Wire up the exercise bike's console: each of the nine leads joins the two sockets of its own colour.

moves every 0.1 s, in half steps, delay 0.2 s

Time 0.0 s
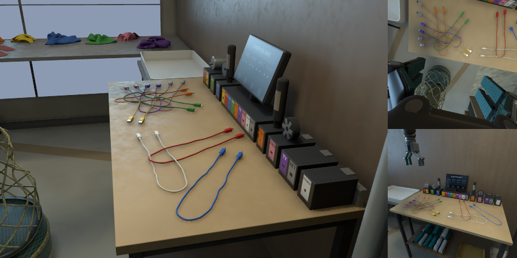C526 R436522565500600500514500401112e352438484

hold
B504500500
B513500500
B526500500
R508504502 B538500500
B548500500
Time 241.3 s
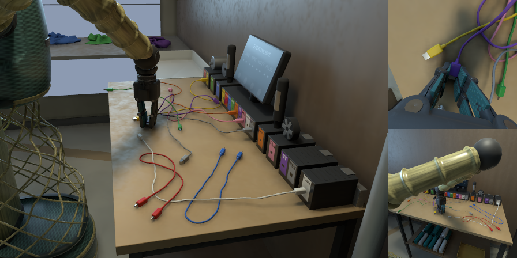C526 R462628530500600500598500482019e426502438

hold
R499486502
R498468506498506499500e491490496
R498442516500520500500
R497426526500534500500
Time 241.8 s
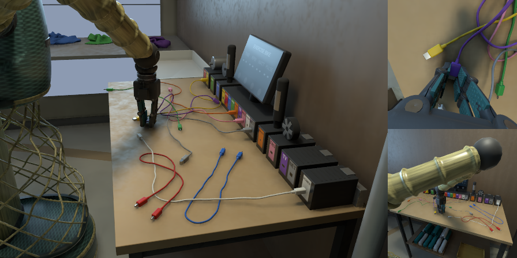C526 R462624531500600500598500480019e425501438

R498422547500548500500e503452530
R499430568500560500500e518450548
R503442585500564500500e532450566
R507454593500562500500e540452578
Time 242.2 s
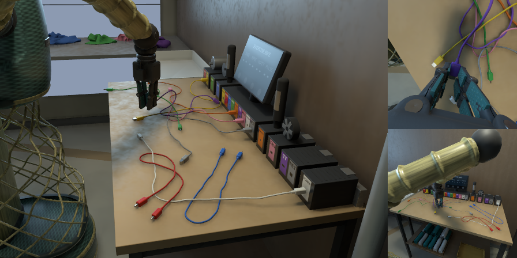C526 R462609540500600500585500448019e425492443

R510466596500562500500e543456588
R516474597502562501500e544462594
R522480599502562501500e541466597
R524486597501562498500e538472599
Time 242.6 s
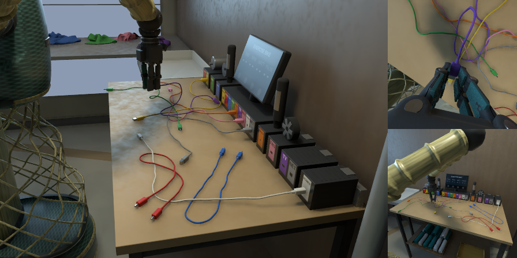C526 R464601560500600500552500415019e434482463

R526492598501562498500e537476603
R524498599502562499500e533478606
R519504600502562501500e530482607
R516510599500562500500e525488610
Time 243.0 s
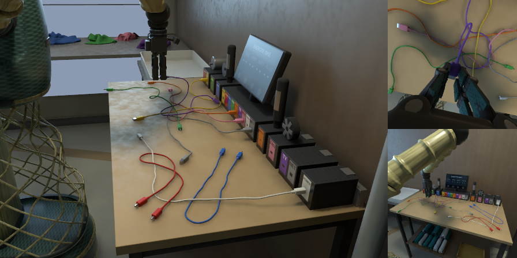C526 R470599581500600499508499400019e442476486

R510516598501562498500e521490611
R504524598502562499500e516494612
R496532596502562499500e514494615
R488538594501564498500e509500618
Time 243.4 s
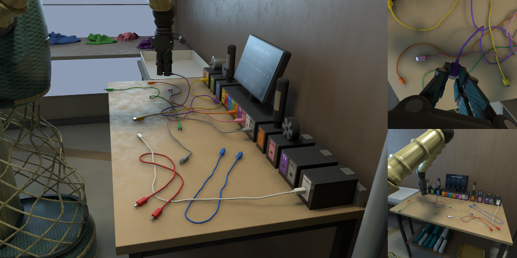C526 R473602603500600500462499407019e447473510

R483544591501564498500
R479548588500562500500
R478550583502560501500e495510614
R479552579502556499500e493516608
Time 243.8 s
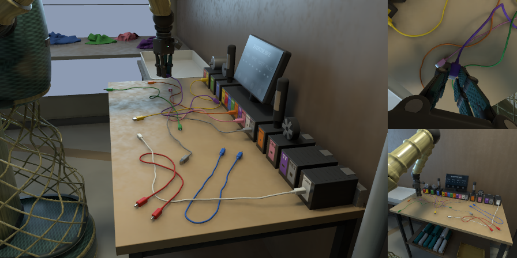C526 R470611623500600499424499435019e448474537

R480556567501546498500e494522596
R485554552500532500500
R491542529500518500500
R497526512502506499511
